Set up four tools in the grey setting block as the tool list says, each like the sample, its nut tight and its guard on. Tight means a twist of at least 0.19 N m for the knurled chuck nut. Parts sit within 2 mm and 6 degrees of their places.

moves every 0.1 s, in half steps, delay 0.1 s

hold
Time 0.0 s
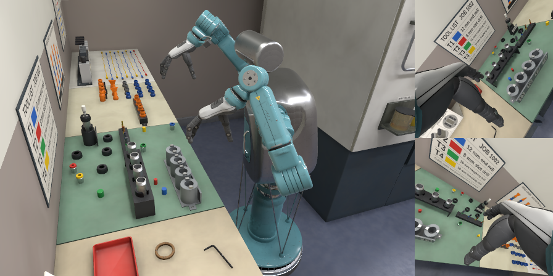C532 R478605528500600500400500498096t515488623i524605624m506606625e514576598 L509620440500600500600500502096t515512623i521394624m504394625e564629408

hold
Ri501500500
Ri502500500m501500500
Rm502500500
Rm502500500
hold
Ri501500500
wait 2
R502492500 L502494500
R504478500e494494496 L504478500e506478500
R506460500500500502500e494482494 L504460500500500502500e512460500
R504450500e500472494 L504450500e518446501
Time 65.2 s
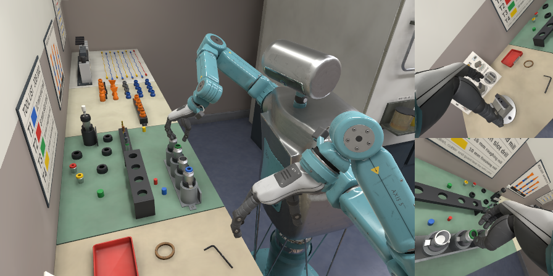C532 R481645483500600500406500533030t515524624i524569625m506570625e509583547 L535608346500600500599500517096t515512623i521394624m504394625e598614324

hold
hold
B500497503
B499490511
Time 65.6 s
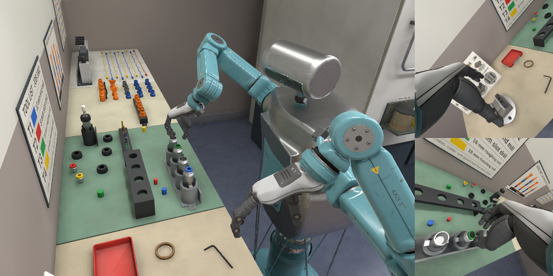C532 R481645483500600500406500533030t515524624i524569625m506570625e509583547 L535608346500600500598500518096t515512623i521394624m504394625e599614324

B499480523
B499469536
B499459547
B498452556
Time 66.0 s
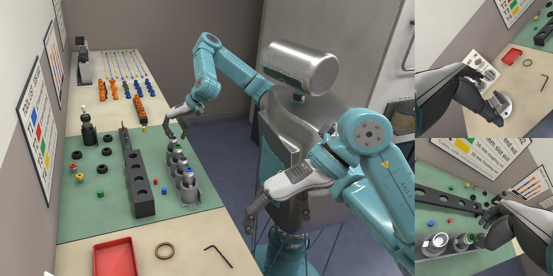C532 R478645483500600500403500525030t515524624i524569625m506570625e499583550 L543608351500600500597500525096t515512623i521394624m504394625e611614337

B498445563
B499440569
B500437573
B500436575
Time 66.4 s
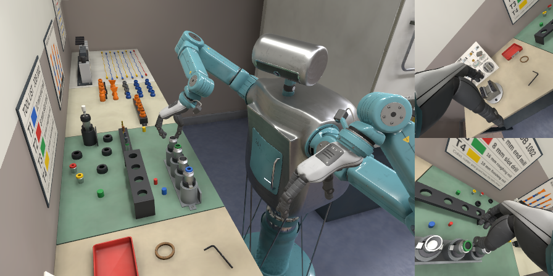C532 R471645483500600500400500502030t515524624i524569625m506570625e478583552 L564608369500600500588500547096t515512623i521394624m504394625e631614367

B500436575
B500438573
B499442568
B499447562
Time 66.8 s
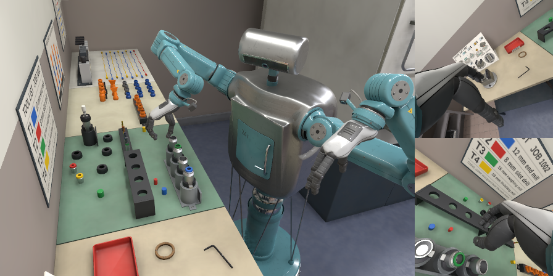C532 R463645480500600500402500480030t515524624i524569625m506570625e455583549 L580608390500600500576500565096t515512623i521394624m504394625e646614403

B499454554
B499463544
B499472532
B499482521
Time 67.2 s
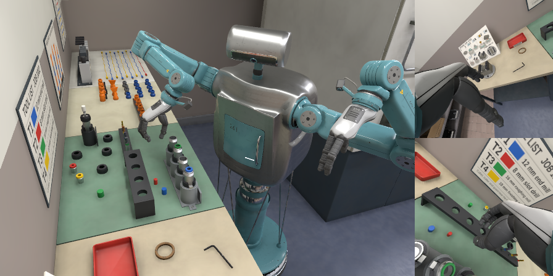C532 R459645478500600500405500467030t515524624i524569625m506570625e441583545 L586608404500600500567500575096t515512623i521394624m504394625e651614427

hold
hold
hold
hold
